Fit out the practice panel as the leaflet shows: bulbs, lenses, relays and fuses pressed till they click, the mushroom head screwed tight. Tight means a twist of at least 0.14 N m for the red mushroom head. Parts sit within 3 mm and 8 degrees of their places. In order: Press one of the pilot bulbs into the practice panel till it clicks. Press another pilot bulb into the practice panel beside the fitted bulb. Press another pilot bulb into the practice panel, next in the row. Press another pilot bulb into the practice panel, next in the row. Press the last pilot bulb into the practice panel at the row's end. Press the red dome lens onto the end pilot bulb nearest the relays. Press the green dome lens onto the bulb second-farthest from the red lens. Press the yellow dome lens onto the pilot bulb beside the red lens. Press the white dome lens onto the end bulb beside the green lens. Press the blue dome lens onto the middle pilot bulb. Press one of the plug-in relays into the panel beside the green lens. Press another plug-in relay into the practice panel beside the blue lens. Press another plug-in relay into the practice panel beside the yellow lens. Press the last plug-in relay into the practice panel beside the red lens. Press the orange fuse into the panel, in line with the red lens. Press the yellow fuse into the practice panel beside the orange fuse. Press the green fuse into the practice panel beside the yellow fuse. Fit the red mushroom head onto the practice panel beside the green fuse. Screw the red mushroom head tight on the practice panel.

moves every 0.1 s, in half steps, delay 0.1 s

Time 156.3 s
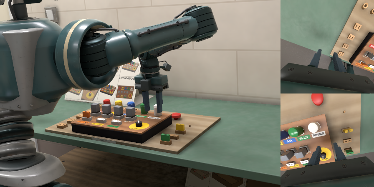C515 R507612600499600501583501445041e542533537 L395597660500600500592500460038e326549634

R582534471
R560526479
R536516488
R516510494
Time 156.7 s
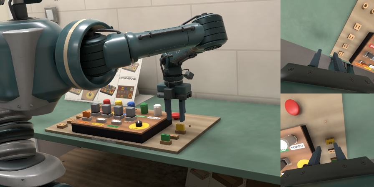C515 R524620594499600501583501445041e545538527 L395597660500600500592500460038e326549634

R506504498
hold
hold
hold
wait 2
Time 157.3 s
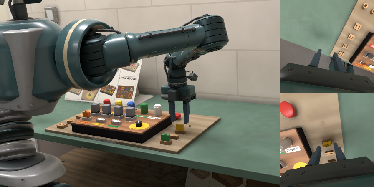C515 R527621594499600501583501445041e546538526 L395597660500600500592500460038e326549634

R500512502
R500522504e498504510
R500528504e498504510
R500526502
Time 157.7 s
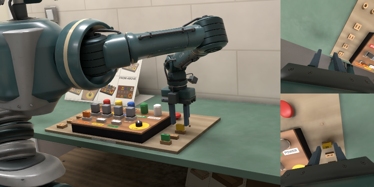C515 R527624594499600501583501444041e545539527 L395597660500600500592500460038e326549634

R500520500
R500510500
hold
hold
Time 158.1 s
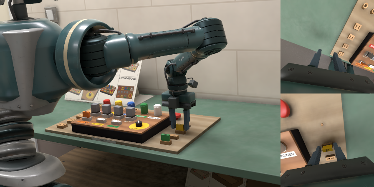C515 R527627594499600501583501445041e545540528 L395597660500600500592500460038e326549634

R500500500500500500493
hold
R502500500500500500493
hold
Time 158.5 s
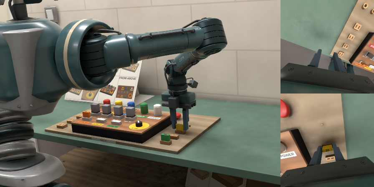C515 R527627594499600501583501445030e545540528 L395597660500600500592500460038e326549634

R500500500500500500493
hold
R500498500500500500493
R500484500
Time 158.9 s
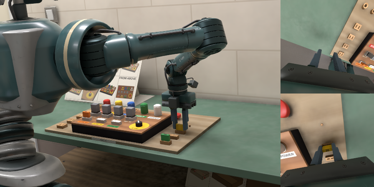C515 R527627594499600501583501445029e545540528 L395597660500600500592500460038e326549634

R500466500
R496442500
R490422504
R474420508
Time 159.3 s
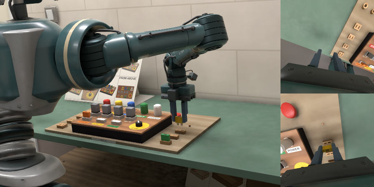C515 R526618594499600501583501445029e545537526 L395597660500600500592500460038e326549634

R452432513
R430448521e486468536
R414462527e481468552
R406478527
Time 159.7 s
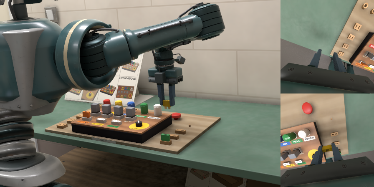C515 R517605597499600501583501445029e544531529 L395597660500600500592500460038e326549634

R402490527
R402500527
R402506527
R402512527
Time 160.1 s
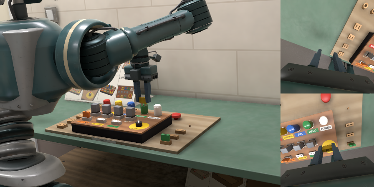C515 R494603603500600500583500445029e538528543 L395597660500600500592500460038e326549634

R402516527502500500500e451502575
R406520527e445502573
R406524527
R410528525
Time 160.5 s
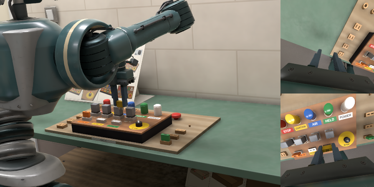C515 R473606609500600500583500445029e528528559 L395597660500600500592500460038e326549634

R416530523
R438526517
R462518511
R482510506
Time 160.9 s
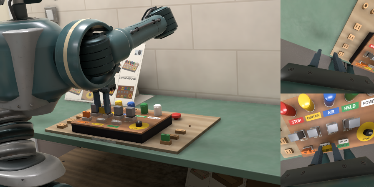C515 R457612613500600500583501444029e516532571 L395597660500600500592500460038e326549634

R494504502
hold
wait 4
R500502500
R500506498
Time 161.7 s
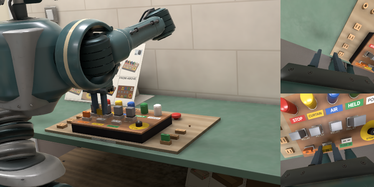C515 R456613614499600501583501445029e514534573 L395597660500600500592500460038e326549634

R500510498
R500512498
R500512500
R500512500
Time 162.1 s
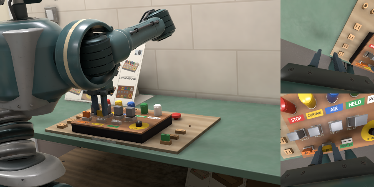C515 R456615613499600501583501445029e514534573 L395597660500600500592500460038e326549634

R500512500
R502516500
R502518500
R502520500
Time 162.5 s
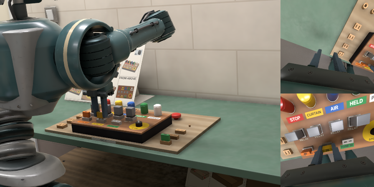C515 R456616613499600501583501444029e514535573 L395597660500600500592500460038e326549634

R502524500
R502522500
R502526500
R500502502
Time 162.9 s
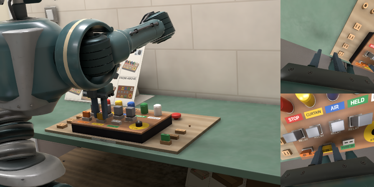C515 R456617613499600501583501444029e514536573 L395596660500600500592500460038e326549634

R500500500
hold
hold
hold
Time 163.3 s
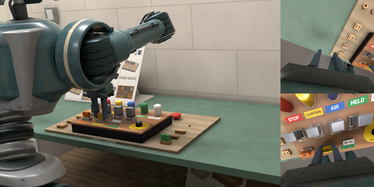C515 R456617614499600501583501444029e514536573 L395597660500600500592500460038e326549634

hold
R502498500
R502496500
hold
hold
R500500500
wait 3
R500500500500500500512
hold
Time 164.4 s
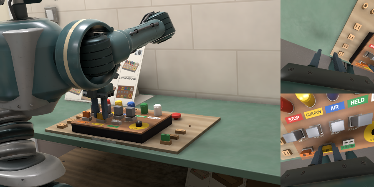C515 R456617614499600501583501444029e514536573 L395597660500600500592500460038e326549634

hold
hold
R500494500
R500476500
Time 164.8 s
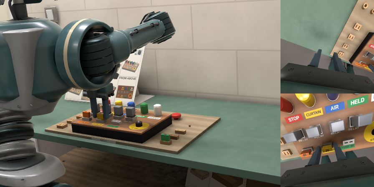C515 R456617613499600501583501444041e514536573 L395597660500600500592500460038e326549634

R502458500
R500444500
R504444496
R516460488
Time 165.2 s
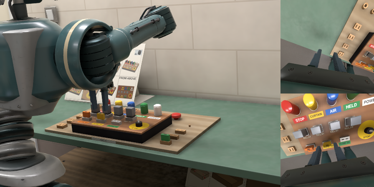C515 R456608613499600501583501445041e515532572 L395597660500600500592500460038e326549634

R536480476
R555498457
R571508447
R579514441
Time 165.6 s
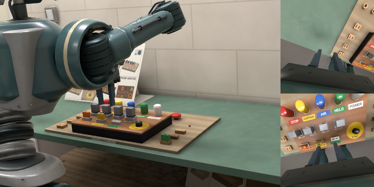C515 R463604608499600501583501445041e522528566 L395597660500600500592500460038e326549634

R581520441e559500425
R581524441498500500500
R579526439
R579528439
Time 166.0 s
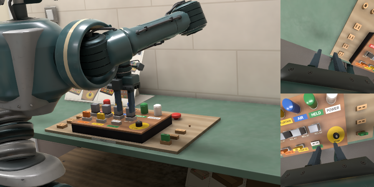C515 R482609594499600501583501445041e535529549 L395597660500600500592500460038e326549634

R579528441
R579528443
R577530443e525512410
R573532443e517512414
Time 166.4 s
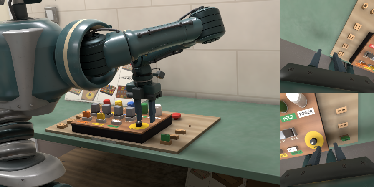C515 R499615582499600501583501444041e544533530 L395597660500600500592500460038e326549634

R563528451e511512424
R546522465
R528514482
R512508492
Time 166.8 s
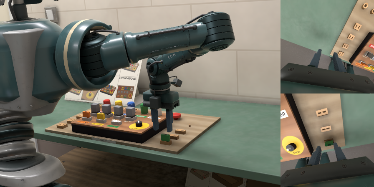C515 R511620573499600501583501444041e547536513 L395597660500600500592500460038e326549634

R504504496
hold
R500500500
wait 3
R500510502
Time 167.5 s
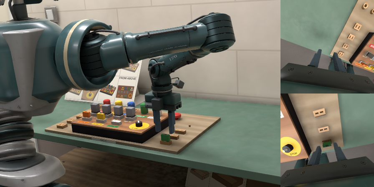C515 R512621572499600501583501444041e547536512 L395597660500600500592500460038e326549634

R500522502
R502528502
R502526502
R500520500
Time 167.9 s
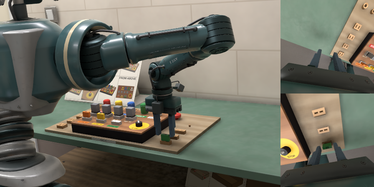C515 R513625572499600501583501444041e547538513 L395597660500600500592500460038e326549634

R500510500
hold
hold
R500500500500500500493
hold
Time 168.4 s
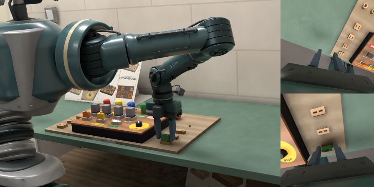C515 R513627572499600501583501444041e547539514 L395597660500600500592500460038e326549634

hold
R500500500500500500493
hold
R500500500500500500493
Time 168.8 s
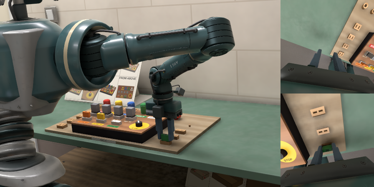C515 R513627572499600501583501444030e547539514 L395597660500600500592500460038e326549634

hold
R500500500500500500493
R500498500
R500484500
R500468500
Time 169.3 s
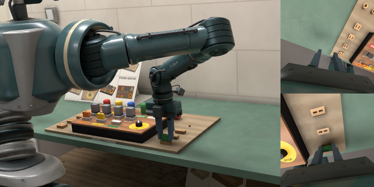C515 R513627572499600501583501444029e547539514 L395597660500600500592500460038e326549634

R498452502
R492442506
R478446518
R460456531e493472548
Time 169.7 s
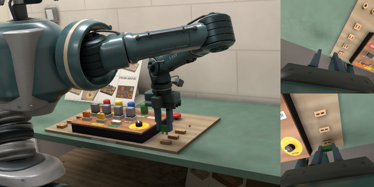C515 R512618573499600501583501444029e547536512 L395597660500600500592500460038e326549634

R441470547e489472578
R427480555
R421492559
R421500561
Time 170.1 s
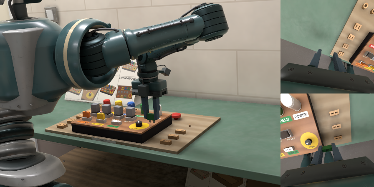C515 R500611582500600500583500444029e545530527 L395597660500600500592500460038e326549634

R421504561502500500500
R421506561e453500595
R423508559e447500589
R431510553
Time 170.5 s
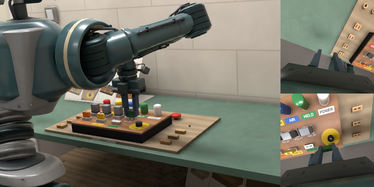C515 R485611593500600500583500444029e536531548 L395597660500600500592500460038e326549634

R449510539
R468508524
R484504514
hold
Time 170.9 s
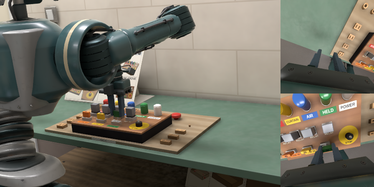C515 R471613604500600501583501444029e528532561 L395597660500600500592500460038e326549634

hold
hold
R500500500
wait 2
R500502498
R498506498
